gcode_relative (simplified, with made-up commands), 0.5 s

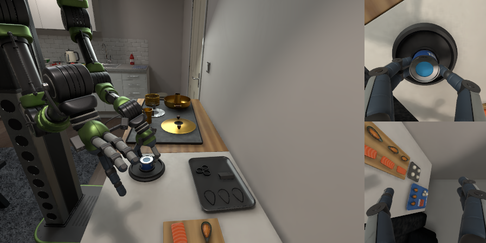R 554 -604 285, 67 -58 -46, 28 -39 88, 126, tips 0 -75 146, 12 74 147, -12 74 147. L 527 -245 51, -1 0 -100, 91 -41 0, 48, tips 0 32 145, 12 -33 146, -12 -33 146. Camera 664 -884 547, 2 91 -42, 100 0 4

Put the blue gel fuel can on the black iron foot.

T2 G91 G1 X0.0 Y0.0 Z0.0 A0.0 B0.0 C0.0 S126.1
T2 M100 (thumb) 0.0 81.0 -10.3
T2 M100 (index) 0.0 -73.2 -7.5
T2 M100 (middle) 0.0 -77.8 -10.7
